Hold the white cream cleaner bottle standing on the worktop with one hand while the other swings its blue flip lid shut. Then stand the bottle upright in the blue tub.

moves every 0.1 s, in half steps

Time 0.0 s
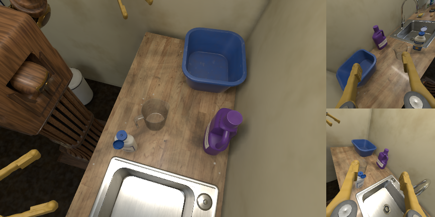C565 R440604259580529552555496417100e376550296 L476620406558545432422506437100e411555387

R496500502500500500487 L496498500
R500512504494494502500e526514483 L492512481503506501500
R505532513484488504475e527514476 L490530448503514501500e511512489
R513552521474480506500e537520479 L485550411503524503500e514516475
R518566523466476507483 L482562388506530504500e510514477
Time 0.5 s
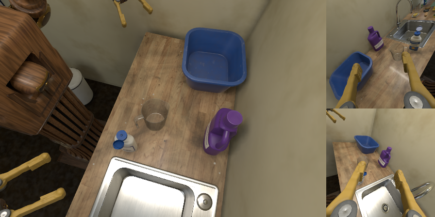C565 R442609261576536555561490422070e377550295 L475625397552546428417506444100e410556385

R520574527463472509500e554532489 L479568379506532504500e515518474
R520576528463470509484e549530487 L480572376506532504500e515512489
R520576528463470509500e550532490 L479570375506534504500e520514496
R518574529463470509483e545530488 L476570374506534504500e529518501
R520576528461472510500e539526484 L476570374506534504500e536522505
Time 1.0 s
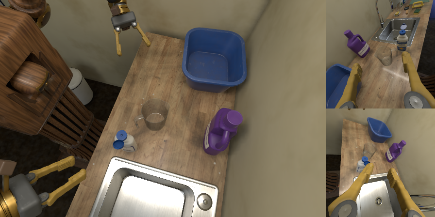C565 R446623266563553557575477438037e382554295 L472638374535550421407506463100e409556383

R520576528461472510483e531520476 L479570375506534504500e546532496
R520574527463472509500e530520473 L479570375506534504500e554540495
R519574525463472509485e532522472 L479570375506534504500e561548490
R521572524463472509500e536526472 L481570374506534504500e565554489
R521572526463472509490e539528473 L481570374506532504500e569560489
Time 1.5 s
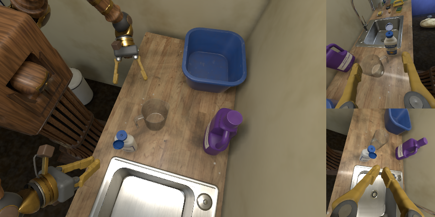C565 R452640272546573551588469465003e383554293 L468655346512555417401504489100e415560382

R519568525464472508500e542530476 L481568380504532505500e566568477
R516564524466474507500e546534481 L482562386504530505500e567572479
R515558520470478506500e547536483 L483556399503526503500e562572477
R514550518474480506500e546536486 L485550411503522503500e556572479
R511540515478484505500e544536486 L488542427503518501500e553568487
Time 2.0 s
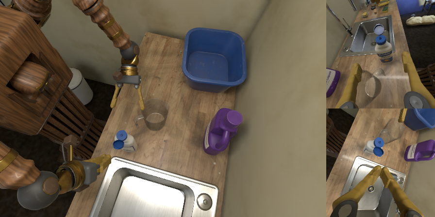C565 R456653276534585541594469487000e386556291 L465667324494558419400501508100e423569378

R507534512482486503500e543536489 L488534440503516501500e547564487
R504524509486490503500e539532490 L491522456
Re537530491 L495512476500506500500
hold
L495500498
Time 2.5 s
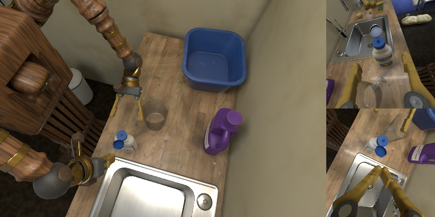C565 R457657277530588536595470494000e388558291 L464671317488558420401500514100e427574377

hold
hold
hold
hold
R494496500 L494496502500500500500
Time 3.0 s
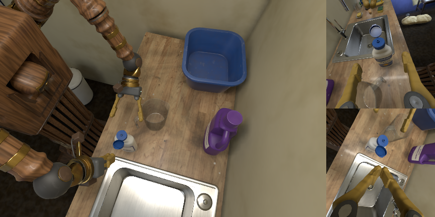C565 R457657277530588536595470494000e388558291 L464671317488558420401500515100e427574377

hold
L494496502
hold
hold
R495514504e531528476 L492518481e527542491
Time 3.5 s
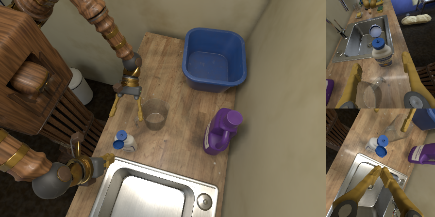C565 R457657277530588536595470495000e388558291 L464671317488559420401500515100e427574377

R494532507e534530462 L489538461500498500500e538558493
R493548509e541538457 L485554443e543572484
R496554512 L487558436500496500500e540578475
R500552515 L487558441e538580476
R501546519 L485552448e538580482
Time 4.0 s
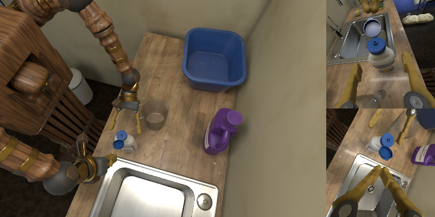C565 R457667279529588536595470495000e390560285 L462682306489559420401500514100e432582375

R502540521 L486544456e533574485
R501534519 L489538463e524566479
R502526516 L491530471
R502520514 L491520478
L492512486
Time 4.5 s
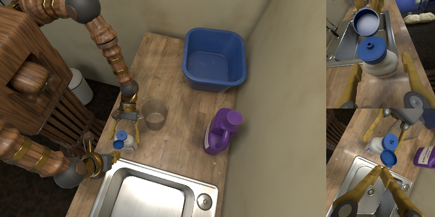C565 R458673283529588536595471495000e394563284 L460689299489559420401500513100e435590373

hold
hold
L494498502498500501473
hold
hold
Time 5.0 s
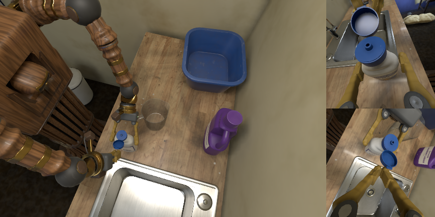C565 R458673283529588536595470495000e395564284 L460689298489558420401499514080e435591372

hold
hold
hold
hold
hold
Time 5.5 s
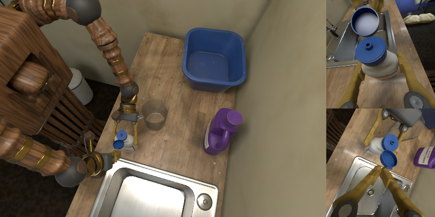C565 R458673283529588536595470495000e395564284 L460689298489558420401499514080e435591372

R498490512
R501480523
R502470532
R501464534e510508524
R502464536e508506514
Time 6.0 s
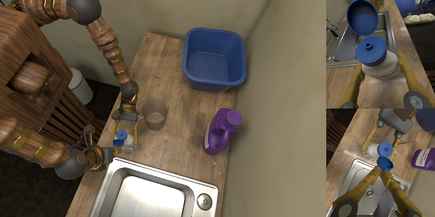C565 R459670287529588536595470495000e393562288 L460689298489558420401499514080e435591372

R504466535e510508513
R505472539e515514520
R507478543e519516516
R504488548e523520508
R504494548
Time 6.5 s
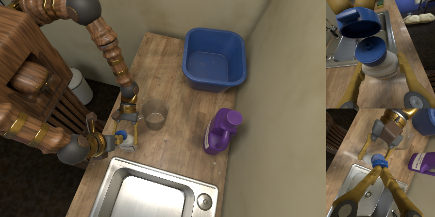C565 R461665295529589536595470495000e390559291 L460689298489558420401499514080e435591372

R503500549
R503504549
R502508547
R500510541e535530505
R498514527e535532490
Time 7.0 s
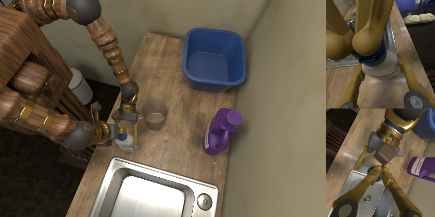C565 R462666305529589536595470495000e390560294 L460689298489558420401499514080e435591372

R496516517e536532481
R497520508
R496524506
hold
hold
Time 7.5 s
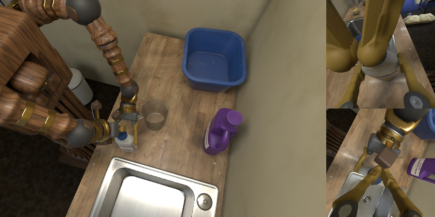C565 R462667306530588536595470494000e391560291 L460689299489558419401499513080e436591372

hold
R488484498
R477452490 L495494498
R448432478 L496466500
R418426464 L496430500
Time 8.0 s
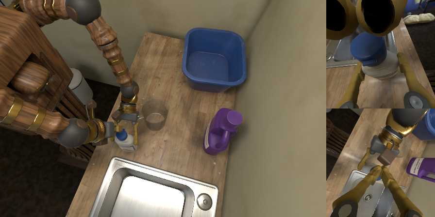C565 R458660304530588536595470495000e386557293 L460688298488559420401499514080e435590372

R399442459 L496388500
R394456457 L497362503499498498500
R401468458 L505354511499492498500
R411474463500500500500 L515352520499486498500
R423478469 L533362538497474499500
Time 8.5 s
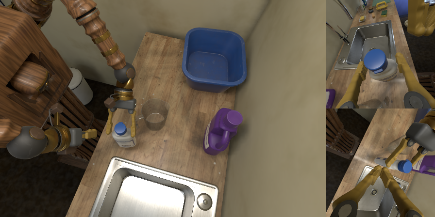C565 R439652296530588536595470494000e369547288 L462661300493559420400500509073e424571375

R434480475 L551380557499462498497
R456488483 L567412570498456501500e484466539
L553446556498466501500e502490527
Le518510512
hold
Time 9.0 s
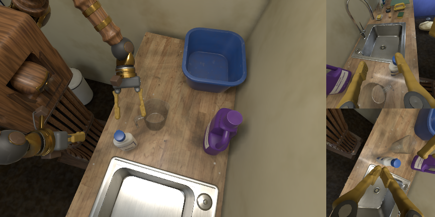C565 R432651293530588536595470494000e362544286 L472647310510558419401499487070e416560383

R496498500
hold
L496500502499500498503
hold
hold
